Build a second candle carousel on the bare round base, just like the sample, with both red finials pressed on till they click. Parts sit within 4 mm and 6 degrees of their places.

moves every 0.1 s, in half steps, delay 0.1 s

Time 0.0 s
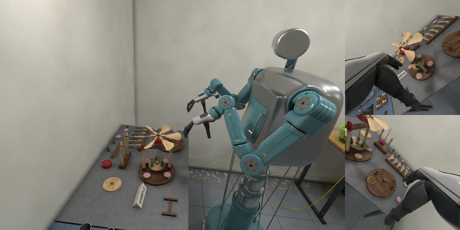C526 R553627536500600500400500505096t515488623i521606624m504606625e634615563 L542618444500600500600500495096t515512623i521394624m504394625e596621402

hold
R493512508500498500500t500506501i500494501m500494500
R480530519500496500500t500511501i500489501m500488500
R469552530500494500500t500511501i500488501m500488500
R458568541500492500500t500512500i500489500m500488500
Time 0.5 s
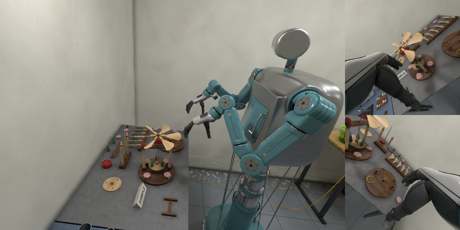C526 R551631539500600500400500503085t515496624i521596626m504597625e634615563 L542618444500600500600500495096t515512623i521394624m504394625e596621401

R453578547500490500500t500512500i500489500m500488500
R451582550501490503500t500512500i500490500m500488500
R451582550501492503500t500506500i500498500m500498500
R451582550499490502500t501519498i500489499m500494499
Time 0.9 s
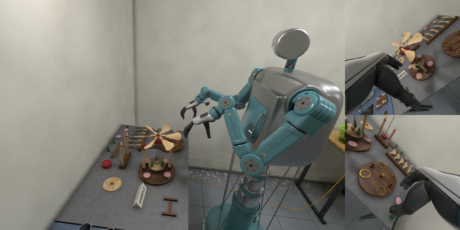C526 R541648549500600500400500496058t515511624i521583626m504583625e634615564 L542618444500600500600500495096t515512623i521394624m504394625e596621401

R449582549500490500500t500502500i500497500m500497500
R449580549502490501500t500510499i500491499m500493499
R450580547501490503500t499494500i500502500m500500501
R452580548501490503500t500495500i500503500m500501500
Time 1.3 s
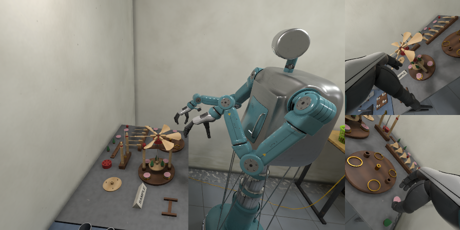C526 R529668561501600500401501488042t515520624i521576625m504578625e623614562 L542618444500600500600500495096t515512623i521394624m504394625e596621402

R456572544501492503500
R461560535501494503500
R474538522502496501500
R489516507
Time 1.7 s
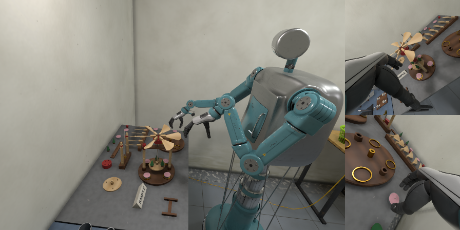C526 R521680568500600500401500483051t515514624i521580625m504580625e611612559 L542618444500600500600500495096t515512623i521394624m504394625e596621401

hold
hold
R500502500
R499516502
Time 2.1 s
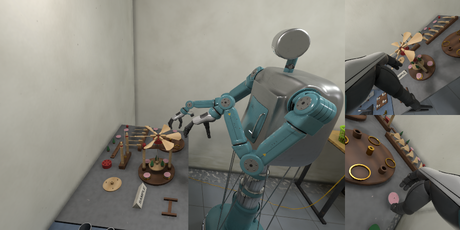C526 R521681568500600500402500483051t515514624i521580625m504580625e610612559 L542618444500600500600500495096t515512623i521394624m504394625e596621401

R499530502
R500536500
R500534500
R500522500
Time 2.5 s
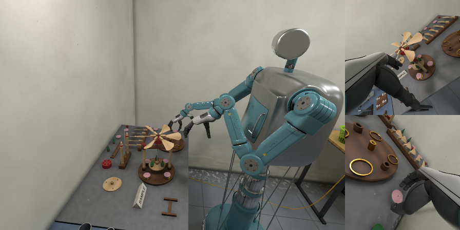C526 R520687569500600500402500483051t515514624i521580625m504580625e608612557 L542618444500600500600500495096t515512623i521394624m504394625e596621402

hold
R499500502500500500500
hold
hold
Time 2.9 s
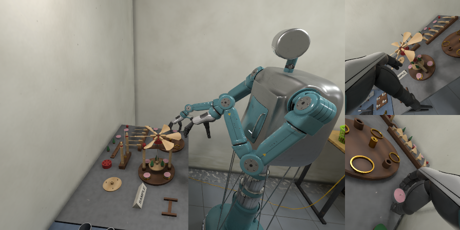C526 R520689569500600500402500483051t515514624i521580625m504580625e606612555 L542618444500600500600500495096t515512623i521394624m504394625e596621402

Rt500503500i500497500m500498500
Rt500506500i500495500m500495500
Ri500495500
Rt500504500i500495500m500496500
Rt500503500i500495500m500496500
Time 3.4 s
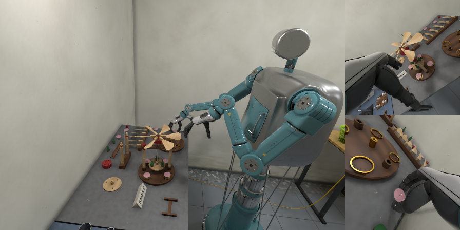C526 R520689569500600500402500483041t515519624i521575625m504575625e606612555 L542618444500600500600500495096t515512623i521394624m504394625e596621402

Rt500503500i500495500m500496500
Rt500503500i500495500m500496500
Rt500499500i501500500m500496500
Ri500501500m500496500
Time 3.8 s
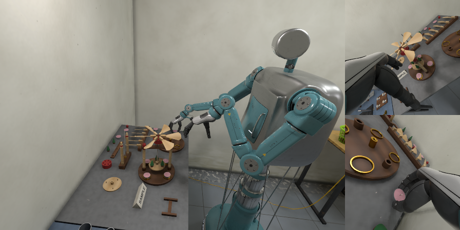C526 R520689569500600500402500483035t515521624i521571626m504570625e606612555 L542618444500600500600500495096t515512623i521394624m504394625e596621402

Rm500499500
Rt500505500i499496500
Rt500508499i500494499
R500496500t500506499i500496499
R499478497500498500500i500496499
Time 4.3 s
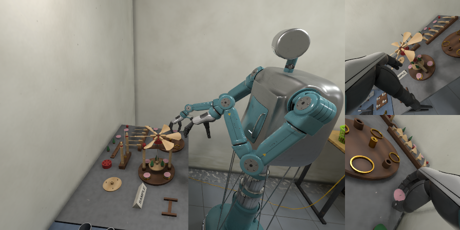C526 R520689569500600500402500483034t515521624i521570626m504570625e606612555 L542618444500600500600500495096t515512623i521394624m504394625e596621402

R501460491500494500500t500506499m500498499
R505450468500492500500t500507499i500495499
R510452443497492501500m500497499
R512460424497490501500t501508499i500494499
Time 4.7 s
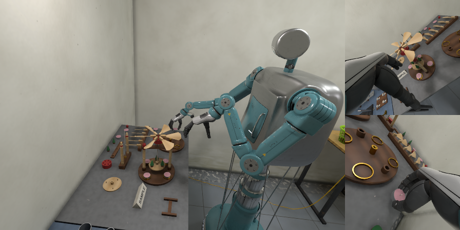C526 R521681566500600501402500479033t515522624i521570625m504569625e610613558 L542618444500600500600500495096t515512623i521394624m504394625e596621402

R512470407500490500500t501509499
R511480400500492500500t501510498i499493498
R510488398500490500500
R508496398500490500500m500497499
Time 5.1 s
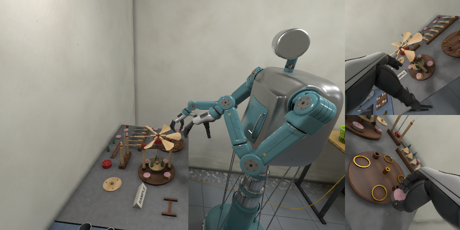C526 R523675547499600500404499473032t515522624i521569625m504569625e617616557 L542618444500600500600500495096t515512623i521394624m504394625e596621402

R504506396498490499500
R499516401498490499500
R495522405500490500500
R493526420500490500500
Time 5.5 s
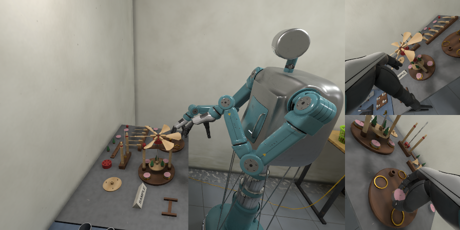C526 R524676525500600500406500466032t515522624i521569625m504569625e617620548 L542618444500600500600500495096t515512623i521394624m504394625e596621402

R494524439
R496514467498496499500
R499504490
R500500500500500500500
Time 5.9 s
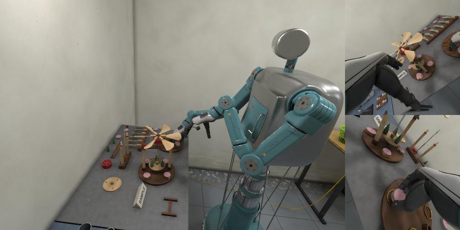C526 R523680512500600500408500461032t515522624i521569625m504569625e613622541 L542618444500600500600500495096t515512623i521394624m504394625e596621402

hold
hold
R500508500
R498514499
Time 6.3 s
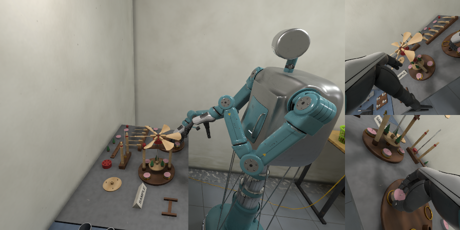C526 R523680512500600500408500461032t515522624i521569625m504569625e613622541 L542618444500600500600500495096t515512623i521394624m504394625e596621402

R499518497
R500518500
R500512500
hold
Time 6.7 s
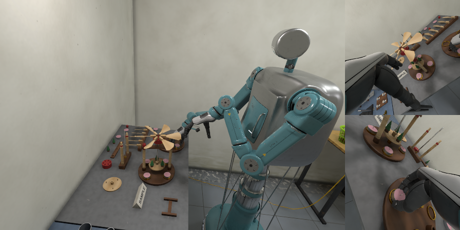C526 R523684512500600500408500461032t515522624i521569625m504569625e613623540 L542618444500600500600500495096t515512623i521394624m504394625e596621402

hold
hold
Rt500505500i500497500m500499500
Rt500501500i500500501m500499500
Rt500499500i500501500m500501500
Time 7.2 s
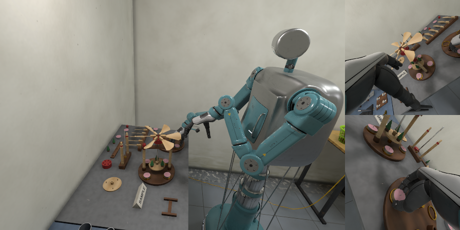C526 R523684512500600500408500461033t515522624i521570625m504569625e613623540 L542618444500600500600500495096t515512623i521394624m504394625e596621402

Rt500499500i500501500m500502500
Rt500498500i500502500m500503500
Rt500497500i500503500m500503500
Rt500495500i500506500m500506500
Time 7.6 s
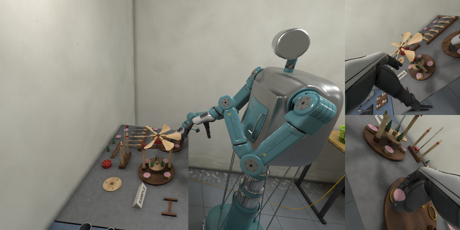C526 R523684512500600500408500461038t515519625i521572626m504572625e613623540 L542618444500600500600500495096t515512623i521394624m504394625e596621402

hold
Rt500498500m500505501
R500500500m500505501
Ri500501500
Rm500504500
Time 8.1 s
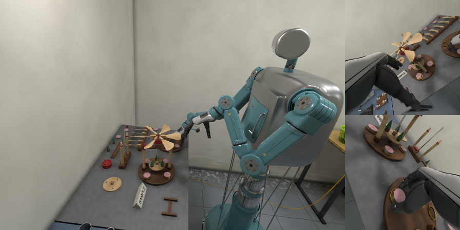C526 R523684512500600500408500461047t515515624i521578626m504577625e613623540 L542618444500600500600500495096t515512623i521394624m504394625e596621402

Rm501504500
Rm501504500
hold
Rm500504501
hold
R498492499t500498500i500502500m500506501
R500474500e504502500
R505454507501498503500m500502500
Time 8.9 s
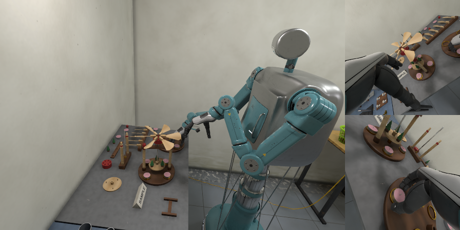C526 R523683511500600500408500461050t515515625i521578626m505581626e613623540 L542618444500600500600500495096t515512623i521394624m504394625e596621401

R513438517501496505500m500498499
R523430532501494505500
R535430548500494504500m500498500
R544436560500494504500
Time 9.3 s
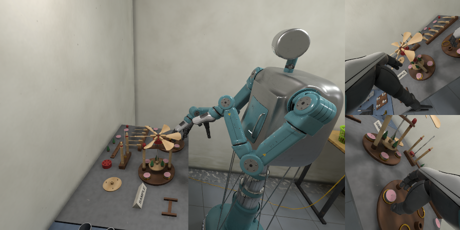C526 R526671515497600501409497459052t515514625i521580626m505581625e618622545 L542618444500600500600500495096t515512623i521394624m504394625e596621402

R549442567500494504500
R552448569500496504500
R553454572498496503500
R552458574499496502500
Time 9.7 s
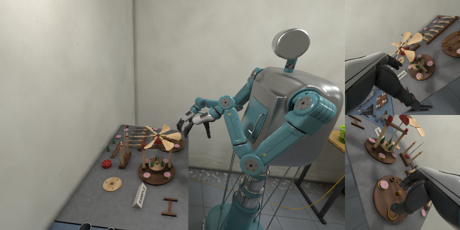C526 R536658529492600500411493455052t515514624i521580626m505581626e629617560 L542618444500600500600500495096t515512623i521394624m504394625e596621402

R553460577499498502500
R556462576499498502500e564452549
R556464576501496503500
R555468578
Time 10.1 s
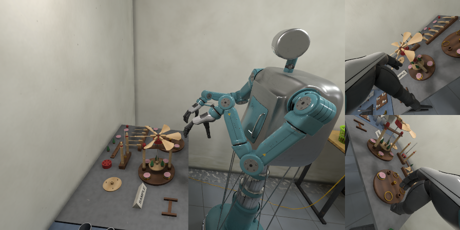C526 R547649545490600499412491454052t515514625i521580626m505581626e642607572 L542618444500600500600500495096t515512623i521394624m504394625e596621402

R555470578500498500500
R549474567499498502500
R542478556
R528486539
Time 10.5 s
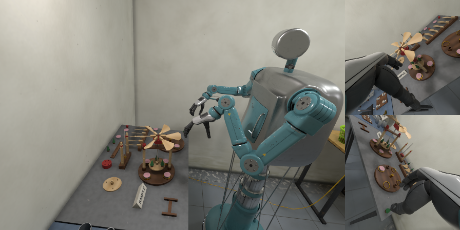C526 R560642562488599499413489452052t515514625i521580626m505581626e657595579 L542618444500600500600500495096t515512623i521394624m504394625e596621402

R512494519
hold
hold
hold
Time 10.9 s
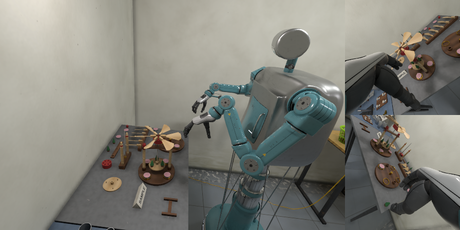C526 R562640566488599499413489452052t515514625i521580626m505581626e659595579 L542618444500600500600500495096t515512623i521394624m504394625e596621402

B503501502
B510504508
B520508516
B531513523
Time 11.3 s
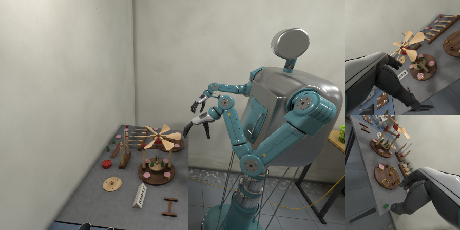C526 R558640564488599499414489450052t515514625i521580626m505581626e655595578 L540618441500600500600500497096t515512623i521394624m504394625e595621400

B541517530
B548520536
B553523540
B556525543
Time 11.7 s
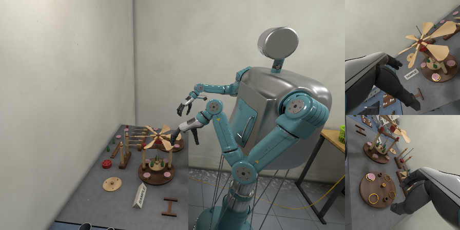C526 R528641547488599498419489442052t515514625i521580626m505581626e627595572 L522618424500600500600500507096t515512623i521394624m504394625e583621390

B558525545
B557525544
B555524541
B550521538
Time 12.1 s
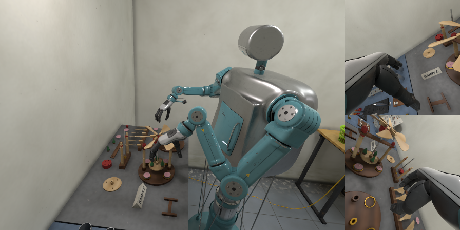C526 R490641520489599496428490431052t515514625i521580626m505581626e586594558 L501618396500600500598500520096t515512623i521394624m504394625e567621371

B543518534
B535515527
B526511520
B516506512
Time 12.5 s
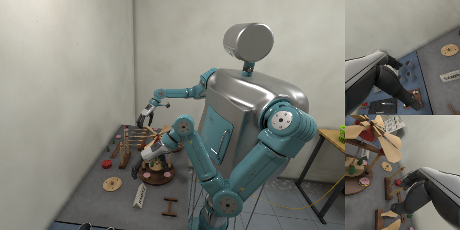C526 R465641496490599495436490424052t515514625i521580626m505581626e551594542 L489618374500600500595500530096t515512623i521394624m504394625e555621354

hold
R502500504
hold
hold
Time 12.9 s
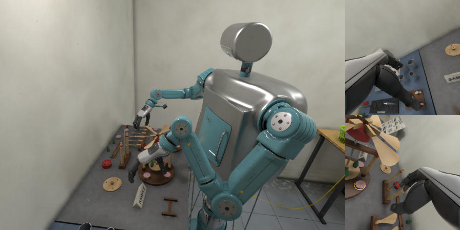C526 R464640495489599495436489424052t515514625i521580626m505581626e549594541 L489618373500600500595500531096t515512623i521394624m504394625e554621353

hold
hold
hold
hold
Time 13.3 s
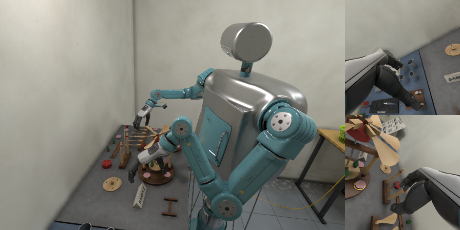C526 R464641494489599495436489424052t515514625i521580626m505581626e549595541 L488618373500600500595500531096t515512623i521394624m504394625e554621353

hold
hold
R500508500e500510500 L500508500e500510507
R500522500e499524497 L500522500e502526513
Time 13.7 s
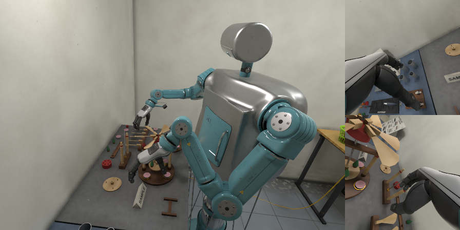C526 R464641494489599495436489424052t515514625i521580626m505581626e549595541 L488618373500600500595500531096t515512623i521394624m504394625e554621353

R500536500e499538497 L500536500e503540515
R500544500e500544496 L498546499e503548515
R500554500e500548496 L500554500e509552517
R500552500e500548496 L500552500e508552518
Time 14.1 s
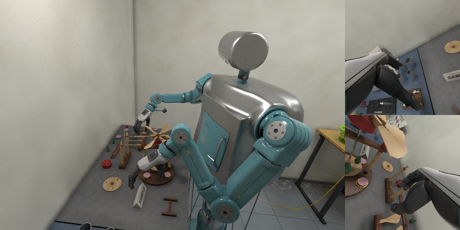C526 R464649494489599495436489424052t515514625i521580626m505581626e549602540 L488627373500600500595500531096t515512623i521394624m504394625e555629356

R500548500e500546496 L500548500e505550519
R500544500e499544497 L500544500e502548517
R500542500e499544497 L500542500e500546516
R500542500e499544497 L500542500e498546515
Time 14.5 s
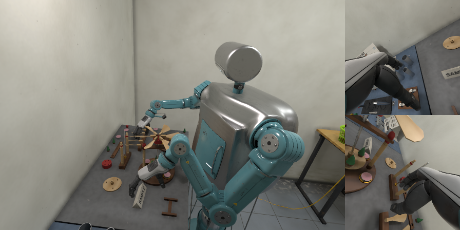C526 R464660494489599495436489424052t515514625i521580626m505581626e550612539 L488637373500600500595500531096t515512623i521394624m504394625e557640359

R500544500e499544497 L500542500e499546518
R500544500e500544496 L500544500e500546516
R500540500e500544496 L500542500e498544515
R500540500e500542496 L500540500e498544515
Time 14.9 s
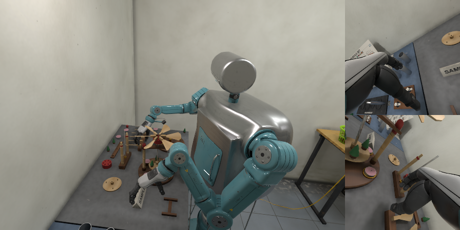C526 R464669494489599495436489424052t515514625i521580626m505581626e550621538 L488647373500600500595500531096t515512623i521394624m504394625e557650363

R500540500e500542496 L500540500e498544515
R500532500e499540497 L500532500e491542516
R500518500e501532498 L500520500e487532511
hold
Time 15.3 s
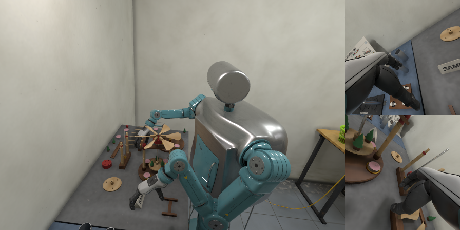C526 R464677494489599495436489424052t515514625i521580626m505581626e550632537 L488655373500600500595500531096t515512623i521394624m504394625e555662367

hold
hold
hold
hold
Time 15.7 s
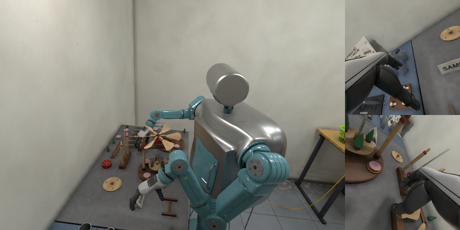C526 R464677494489599495436489424052t515514625i521580626m505581626e550632537 L488654373500600500595500531096t515512623i521394624m504394625e555662367

R505500524
R511496550501498498500
R517496574
R520496590502496497500
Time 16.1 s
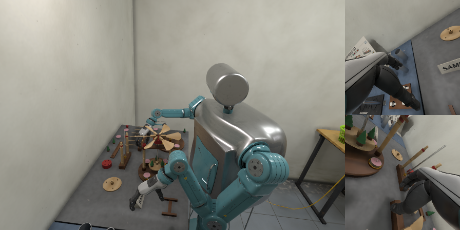C526 R465676501490599495437490423052t515514625i521580626m505581626e552631538 L488655373500600500595500531096t515512623i521394624m504394625e555662367

R522498598504496498500
R523500601504496498500
R523502601502496497500
R523504601503496495500
